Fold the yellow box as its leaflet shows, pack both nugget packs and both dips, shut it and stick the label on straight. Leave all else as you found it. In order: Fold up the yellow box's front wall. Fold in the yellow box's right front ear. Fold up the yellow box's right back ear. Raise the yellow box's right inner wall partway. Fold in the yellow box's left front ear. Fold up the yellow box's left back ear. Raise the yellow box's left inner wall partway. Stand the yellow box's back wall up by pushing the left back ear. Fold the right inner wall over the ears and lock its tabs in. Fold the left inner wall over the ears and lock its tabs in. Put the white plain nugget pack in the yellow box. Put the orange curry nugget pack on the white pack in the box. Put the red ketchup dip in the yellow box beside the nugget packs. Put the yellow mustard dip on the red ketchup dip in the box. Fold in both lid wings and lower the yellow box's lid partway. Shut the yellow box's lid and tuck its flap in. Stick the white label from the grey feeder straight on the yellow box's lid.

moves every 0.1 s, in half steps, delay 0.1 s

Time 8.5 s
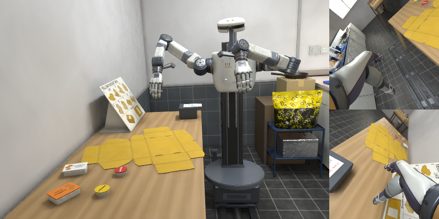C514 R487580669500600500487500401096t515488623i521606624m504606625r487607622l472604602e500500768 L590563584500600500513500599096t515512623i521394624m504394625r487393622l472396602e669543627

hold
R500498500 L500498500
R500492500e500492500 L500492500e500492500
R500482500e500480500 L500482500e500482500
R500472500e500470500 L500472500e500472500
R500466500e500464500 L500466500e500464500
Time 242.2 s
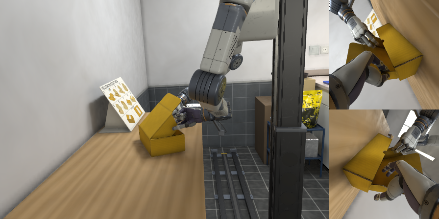C514 R490591578409530472529500404084t515492623i524594626m502587626r490541562l479539557e591529633 L504591533408529472529500404000t516468623i523456623m506455620r490457555l478458550e531536454

Rt499503502m502508499r500500502
Rm501503500
Rm501501500r500500502l501500501 Lt505472489i493518489m499503499
hold
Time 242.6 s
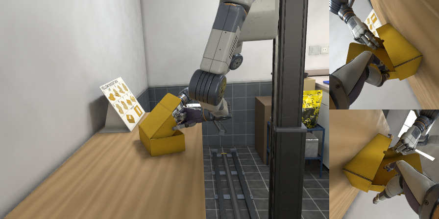C514 R490591578409530472529500404096t515490624i524604625m505604626r490541565l478539559e591529633 L504591533408529472529500404000t516468623i523456623m506455620r490457555l478458550e531536454

R508498503
R519494506
R537488510
R552482517
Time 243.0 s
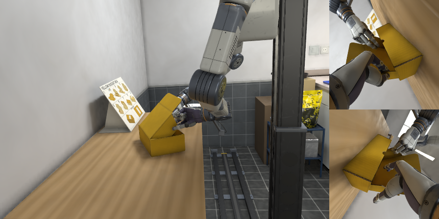C514 R492590579409530472529500404096t515490624i524604625m506604626r490541566l479539560e593529634 L504591533408529472529500404000t516468623i522456623m506455620r490457555l478458550e531536454

R539482530
R510486545
R491488553498504496500 Lt506473489i493519488
R487488554493508491500
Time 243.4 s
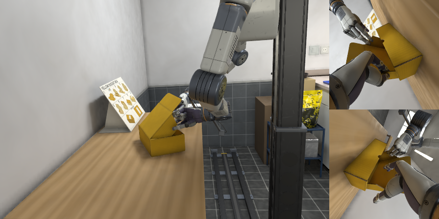C514 R499587585409530472529500404096t515490624i524604625m506604625r490541566l479539560e600524639 L504591533408529472529500404000t516468623i522456623m506455620r490457555l478458550e531536454

R487484550488516485500
R487478548486520479500
R486468540484522477500
R483460534482524478500
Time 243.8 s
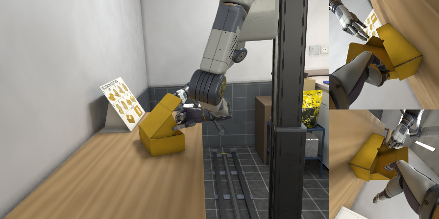C514 R497584596410538479519491402096t515490624i524604625m506604625r490541566l479539560e600520643 L504591533408529472529500404000t516468623i522456623m506455620r490457555l478458550e531536454

R480452522482526476500
R479448510484524476500
R480446500484524477500
R479446492482524478500
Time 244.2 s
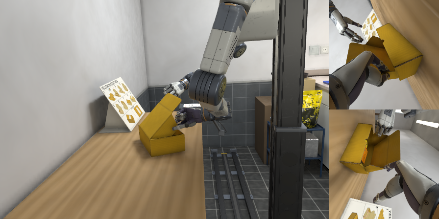C514 R493575601415551489499477403096t515490624i524604625m506604625r490541566l479539560e600513649 L504591533408529472529500404000t516468623i522456623m506455620r490457555l478458550e531536454

R480448482482524476500
R480452476484522476500 Li492520488
R479456468484524477500
R478460462482524478500
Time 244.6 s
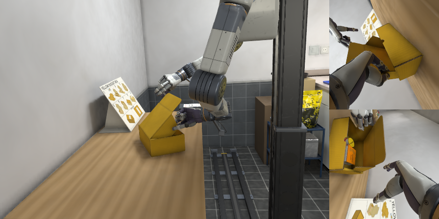C514 R490564598423564496478467408096t515490624i524604625m506604625r490541566l479539560e596505655 L504591533408529472529500404000t516468623i522456623m506455620r490457555l478458550e531536454

R480466456482524478500
R479472454482524476500
R481480452482524476500
R483482449482524476500
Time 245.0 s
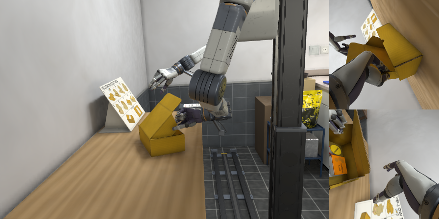C514 R486558590435576499456462419096t515490624i524604625m506604625r490541566l479539560e586500659 L504591533408529472529500404000t516468623i523456623m506455620r490457555l478458550e531536454

R485484447484522477500
R487486447484522477500
R491488447484524476500e454520480
R494488444482524476500
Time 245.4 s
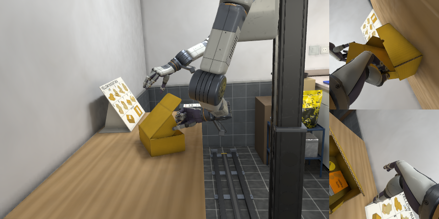C514 R484555579449586499437462433096t515490624i524604625m506604625r490541566l479539560e576503656 L504591533408529472529500404000t516468623i523456623m506455620r490457555l478458550e531536454

R501494446484524476500 Lt506473489i492521487
R507498447484524476500
R513504448484524476500
R517508452482524478500
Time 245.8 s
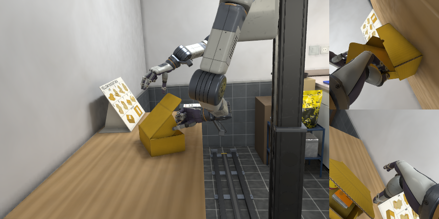C514 R484553567464593496420467449096t515490624i524604625m506604625r490541566l479539560e568509650 L504591533408529472529500404000t516468623i522457623m506455620r490457555l478458550e531536454

R524514459486518483500
R529522471493510489500
R521518484
R509510493498502498500
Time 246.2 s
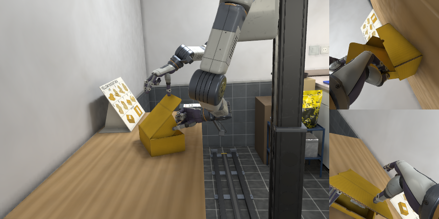C514 R490556559476597491411474463096t515490624i524604625m506604625r490541566l479539560e567516644 L504591533408529472529500404000t516468623i522456623m506455620r490457555l478458550e531536454

hold
Rt501499500
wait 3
R498502502
hold
hold
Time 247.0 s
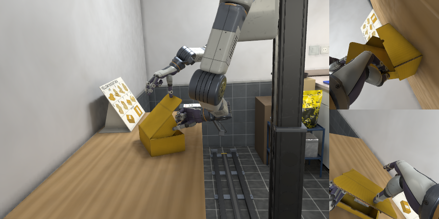C514 R491557558476597490410474464096t515490624i524604625m506604625r490541566l479539560e568517643 L504591533408529472529500404000t516468623i522456623m506455620r490457555l478458550e531536454

Rt500499500r500496500l501497501
Rr500500505l500500505 Lt507473489i492522486
Rr499501507l500501506
Rr498502508l498501507
Rr498502508l499501507
Rr499503508l499502507
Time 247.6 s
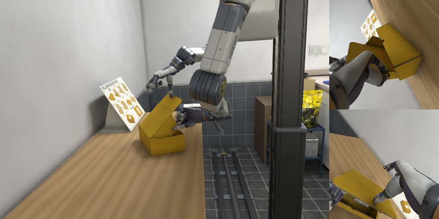C514 R491557558476597490410474464096t516490624i524604625m506604625r489540573l478539566e568517643 L504591533408529472529500404000t517468623i522457623m506455620r490457555l478458550e531536454

Rr500504508l499503507
Rr500504508l499503507
Rr500505507l500504506
Rr500506507l500505506
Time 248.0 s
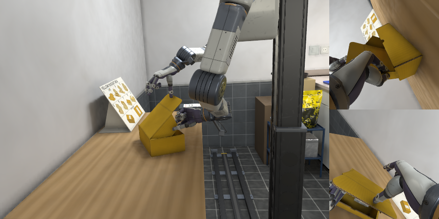C514 R491557558476597490410474464096t516490624i524604625m506604625r488544584l477542576e568517643 L504591533408529472529500404000t517468623i522457623m506455620r490457555l478458550e531536454

Rr500506507l500505506
Rr500507507l500506506
Rr500507507l500506505
Rr500508506l500507505e487488507
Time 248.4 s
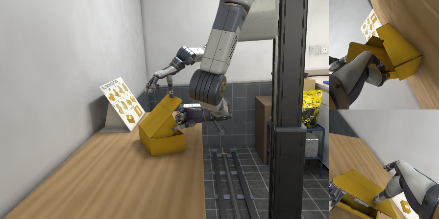C514 R491557558476597490410474464096t516490624i524604625m506604625r488552594l477548584e568517643 L504591533408529472529500404000t517468623i522457623m506455620r490457555l478458550e531536454

Rr500508506l500507505e472470517
Rr500509505l500506504e462460520
Rr500509505l500504504e460456520
Rr500510504l500503503e459456516
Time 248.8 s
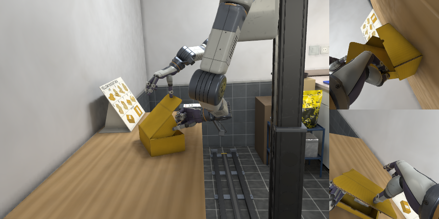C514 R491557558476597490410474464096t515490624i524604625m506604625r488563602l477557590e563512645 L504591533408529472529500404000t517468623i522457623m506455620r490457555l478458550e531536454

Rr500507504l500502503e459456514
Rr500505503l500502503e459456510
Rr500503503l500502503e461458508
Rr500503503l500503503
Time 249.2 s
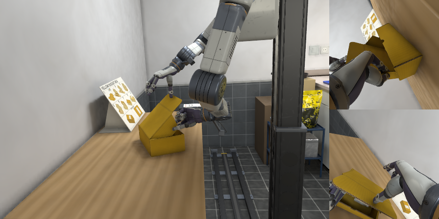C514 R491558558476597490410474464096t515490624i524604625m506604625r488573607l477560595e555503648 L504591533408529472529500404000t517468623i522457623m506455620r490457555l478458550e531536454

Rr500503503l500503503
Rr500503503l500503502
Rr500503503l500503502 Lt507474490m499504498
Rr500503503l500503502
Rr500504502 Lt506475491i493518489
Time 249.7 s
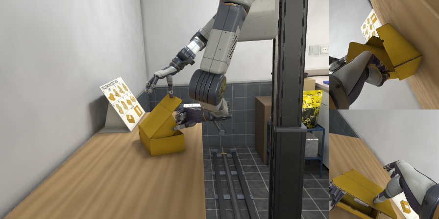C514 R491558558476597490410474464096t515490624i524604625m506604625r488578612l477565599e552500649 L504591533408529472529500404000t517468623i522457623m505455620r490457555l478458550e531536454

Rr500504502l500502502 Lt503487496i496510494m501502499
Rr500504502l500503502 Lt500500499i500499500m501500500
Rr500503502 Lt500502500i500498501m500497500
Rr500503502l500503502 Lt500503500i500496501m500495500
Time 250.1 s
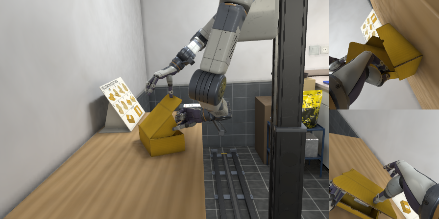C514 R491558558476597490410474464096t515490624i524604625m506604625r488583616l476568602e552500649 L504591533409529472529500404000t516470623i523456623m506455620r490457555l478458550e531536454

Rr500503502l500503502 Lt500510500i500484501m500484502r500502502l500501502
Rr500504502l500503502 Lt500523500i500468501m501477504r500501504l500501503
Rr500504502l500503501 Lt499526500i501465501m500468504r500502507l501502506
Rr500504501l500504501 Lt499515500i500478500m500475502l501501503
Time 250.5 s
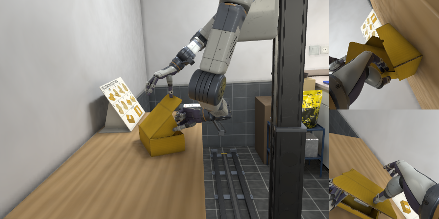C514 R491558558476597490410474464096t515490624i524604625m506604625r488588618l476572604e552500649 L504591533409530472529500404027t516482624i523439626m506439623r490458558l478459552e531536454

Rr500504501l500504501 Lt499503500i500487499m500484501r500500504
Rr500504501l500503501 Lr500500502l500500502
Rr500504501l500503501 Lm500497500r500500502
Rr500504501l500503501
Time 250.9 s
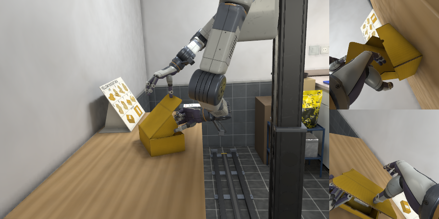C514 R491558558476597490410474464096t515490624i524604625m506604625r488593620l476577606e552500649 L504591533409530472529500404067t515495624i523414625m506413625r490459564l478460556e531536454

Rr500504501l500503501 L506498501r500500502l500500502
Rr500504501l500503501 L517494504r500501501
Rr500504501l500504500 L535490511
Rr500505500l499504500 L554484517l501501501e518510516
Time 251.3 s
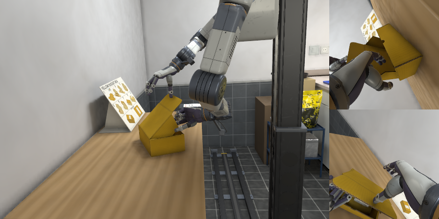C514 R491558558476597490410474464096t515490624i524604625m506604625r488599621l476581607e552500649 L505591533409530472529500404067t515495624i523412625m506412625r490459566l478460559e532536454

Rl499504500 L554482499
L539484468
Rl500503500 L524486441501498494500
Rl500503500 L520484434505496485500
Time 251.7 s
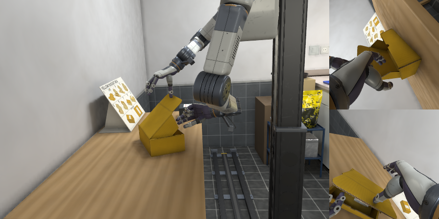C514 R491558558476597490410474464096t516490624i524604625m506604625r488604621l475586607e552500649 L515587532409530473529500404067t515495624i523412625m506412625r490460566l479461560e535537454

Rl500503500 L510482435508494477500
Rl499503500 L496482436511492469500e481462428
Rl499503500 L474482444511490467500
Rl499504499 L453484452511490465500
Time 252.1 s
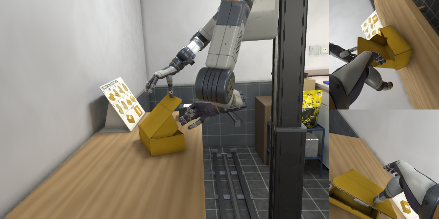C514 R491558558476597490410474464096t515490624i524604625m506604625r488604621l475590607e552500649 L518584519416545471532500405067t515495624i523412625m506412625r490460566l479461560e534531439

Rl500504499 L440486466511490465500
Rl500504499 L431488477511492465500
L431490491511492467500e457450470
Rl499503499 L430492503511490467500e454456484
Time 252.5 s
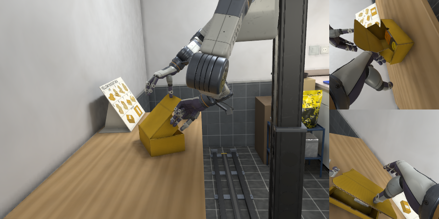C514 R491558558476597490410474464096t515490624i524604625m506604625r488604621l474596606e552500649 L507582511432567471538499408067t515495624i523412625m506412625r490460566l479461560e527520427

Rl499504498 L429494515511490467500e455464496
L432496525513490465500e454468507
L437496532513492465500
L437498538511492465500
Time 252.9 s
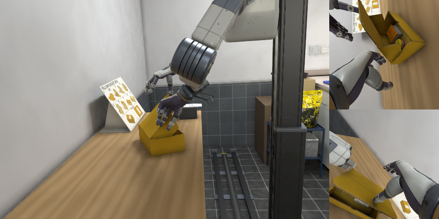C514 R491558558476597490410474464096t516490624i524604625m506604625r488604621l473600604e552500649 L493582513452583473544496410067t515495624i523412625m506412625r490460566l479461560e518512426

R509510505498500504500l500499501 L442500542511492465500
R521524514497500510500 L444502544513490465500
R534534515495500513500l500501500 L448506545513490465500
R537536510495500513500l500503499e551524507 L451510549511490465500
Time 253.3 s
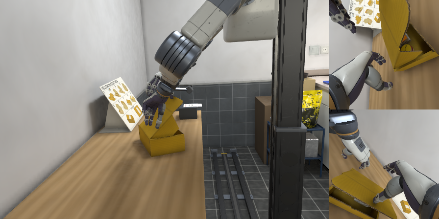C514 R492559559473596489411471464096t516490624i524604625m506604625r488604621l472600605e555502650 L482582521476594478548492413067t515495624i523412625m506412625r490460566l479461560e509508432

R535534507495500513500e547522503 L455514551511492465500
R535536505493500515500e548524501 L457520552513492465500
R532538503493500515500e550528497 L463526554513490465500
R532538501495500515500 L469528555511490465500
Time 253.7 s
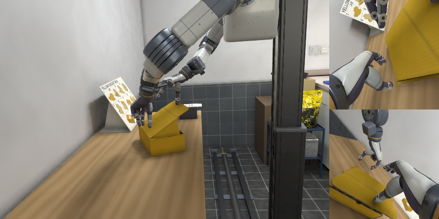C514 R499566561464592486414462466096t515491624i524604625m506604625r488604621l472602603e566507651 L473585532502599485551486415067t515495624i523412625m506412625r490460566l479461560e500507442

R528538501495500513500 L473528555509492471500
R526540501493500513500 L477530554508494481500
R524542500493500515500 L486534542505496489500
R524544498495500515500 L498540522
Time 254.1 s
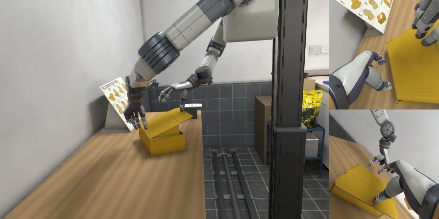C514 R505574561456588482418452467096t515491624i524604625m506604625r488604621l472603603e575512649 L467591544522597492552482417067t515495624i523412625m506412625r490460566l479461560e496508456

R520544498495500515500 L505536506
R518544498495500515500e516522482 L506528499
R514546499495500513500 L502516500
R510550501495500511500
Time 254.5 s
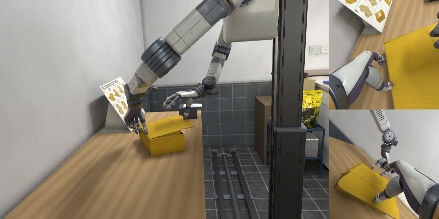C514 R509583561447582479424443469096t515491624i524604625m506604625r488604621l472603603e581518646 L467598547524597494553481417068t515495624i523412625m506412625r490460566l479461560e498512461

R504552502495500511500 Lt500498501
R498550500495500511500
R492552497495500511500 L504510496t500497501
R483550496495500511500
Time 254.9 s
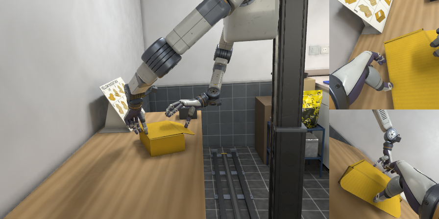C514 R510593561441577476429436471096t515492624i524604625m506604625r488604621l472603603e581522641 L467598547524597493552481417069t515496624i523412625m506412625r490460566l479461560e498512462

R483532496500500504500 Lt500497500
R494510501505500491500 Lt501497500
R504494504506502483500 Lt501496500
R509488505506502483500
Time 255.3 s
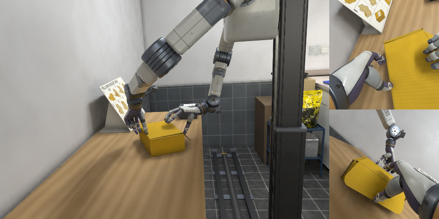C514 R509599560440576476429435471096t515492624i524604625m506604625r488604621l472603603e580525637 L467598547524597493552481417069t515496624i523412625m506412625r490460566l479461560e497512462

R506488503508500483500 L502502496504504504500
R506494501508500481500 L500488496509508505500e498492478
R504498502506500481500 L495484494517512508500e499490472
R506500501506500481500 L487490493521516510500t500499500e503494474
